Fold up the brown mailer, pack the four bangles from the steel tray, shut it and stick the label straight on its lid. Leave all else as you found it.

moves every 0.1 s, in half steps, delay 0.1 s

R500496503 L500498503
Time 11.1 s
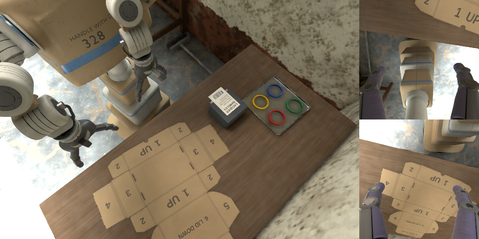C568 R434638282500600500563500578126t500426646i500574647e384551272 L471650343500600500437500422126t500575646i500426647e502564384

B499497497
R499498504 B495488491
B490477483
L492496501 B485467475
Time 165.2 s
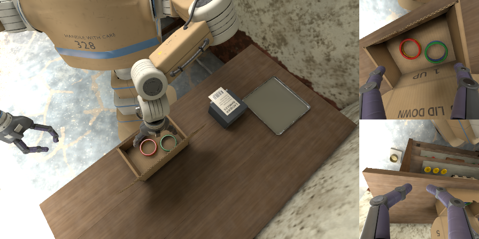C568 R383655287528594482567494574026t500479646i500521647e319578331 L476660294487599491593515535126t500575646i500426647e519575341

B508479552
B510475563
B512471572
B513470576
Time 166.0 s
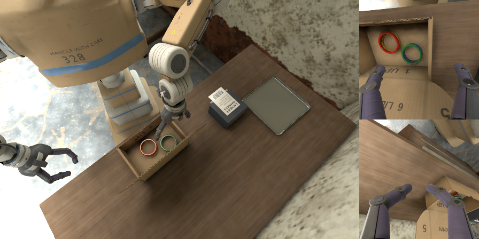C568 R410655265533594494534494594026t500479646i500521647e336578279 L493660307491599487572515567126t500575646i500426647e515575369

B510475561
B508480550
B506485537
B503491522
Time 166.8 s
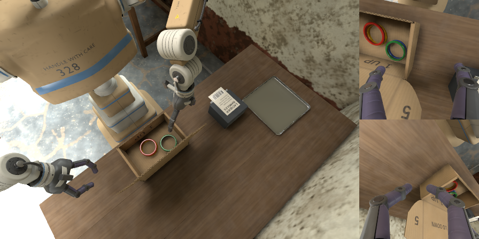C568 R425655259533594501515494599026t500479646i500521647e348578261 L500660316494599486558515580126t500575646i500426647e510575379

R510488497513508500500t500498500i500502499 L487498494499502502500t500498500i500503500
R521476493527518501500t500489500i500511499 L469498488498506503500t500488500i500512500
R531464487544530502500 L451498479498510503500i500512500
R542456482557538502500i500508500 L437498473496512505500t500490499i500511499
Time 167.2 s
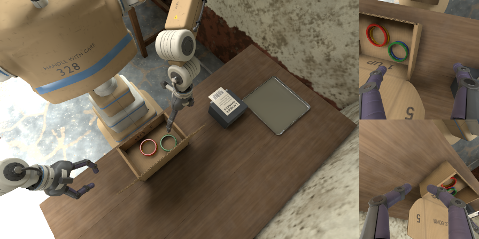C568 R427653258533594507521486597032t500475646i500524646e350578261 L497660315493599485560516579123t500570647i500431647e509575378

R546452481563544501500 L431496468495512506500t500493500i500511500
R546452481563544501500 L431496468495512506500t500494500i500512500
R546450481564544503500 L430496469495512506500t500494500i500512500
R546452481566544501500 L430498469495514506500t500494500i500512500
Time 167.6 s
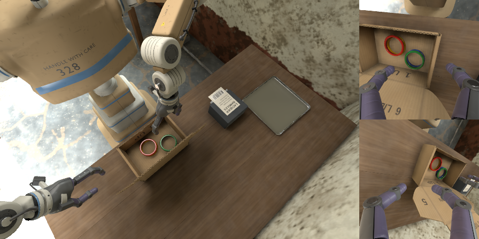C568 R437643254539584539549446568047t500468646i500532646e365581262 L482660307488598483566521572092t500557646i500449647e504576370

R547452483563544501500e580530518 L431496468495514506500t500493500i500512500e466504465
R545452485561544500500 L432496469493512505500t500492500i500512500
R542452485561544500500 L430496469493512505500t500491500i500512500
R542456485563544501500 L430498469495512506500t500491500i500512500
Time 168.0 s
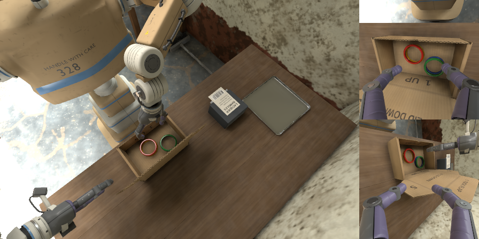C568 R447633250553562558564426520047t500468646i500532646e379588265 L468660300482597481572526565069t500548646i500463647e497577364

R548456487566544501500 L431502468495514506500t500492500i500512500
R551460494563542501500 L437508470495512506500t500491500i500505500
R552478511546532501500e524532509 L458518482496508505500t500488500i500505500
R550496527526518500500 L479524494t500488500
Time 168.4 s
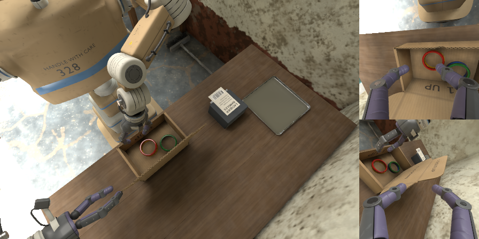C568 R456625248569539561564428474047t500468646i500532646e384595266 L455661294477596481575530559048t500538646i500474647e491580359

R533502526511508499500 L496518502t500495500i500502500
L499506504t500492498i500515496
Lt500495500i500501500
Lt500490498i500511497
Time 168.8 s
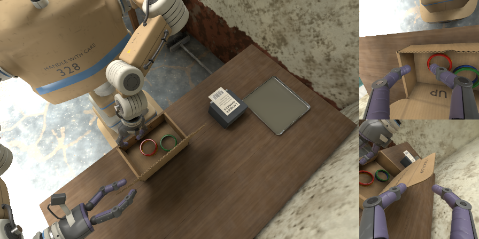C568 R464625251574531560561432460047t500468646i500532646e388597267 L453665293476595480576531557032t500527646i500479646e490582357

L500498503t500499501i500494502
hold
R498498509 Lt500503501
R498498512
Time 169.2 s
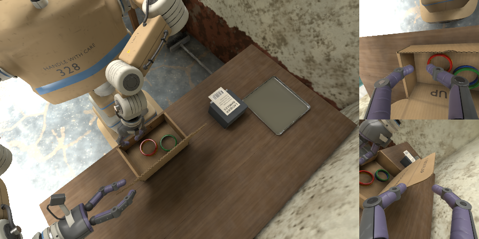C568 R464625250574531560561431460047t500468646i500532646e388597267 L452665293476595480576531557025t500522646i500480646e490582357

hold
R498496509
hold
hold
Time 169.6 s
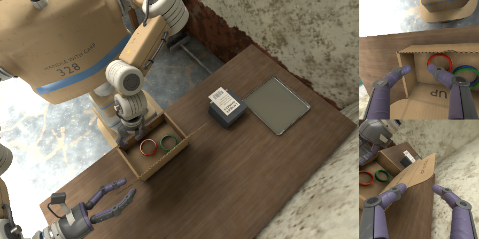C568 R464625251574531560561431460047t500468646i500532646e388597268 L452665293476595480576531557029t500523646i500478647e490582357

R515504520497500500500e506504502 L499536504
R529512534494498498500e511508506 L498568506
R537516540495498496500e518512512 L493562512
R536514539492498494500 L489534517
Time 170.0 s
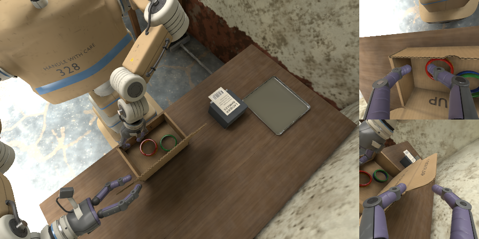C568 R469627255574532560561430463047t500468646i500532646e390598269 L452675294476595481576531557029t500523646i500478647e491589355

R522508527481492485500 L490510513
R507506521467488474500
R496502515459488468500e495504496
R491502521459490468500e491504493 L500496503
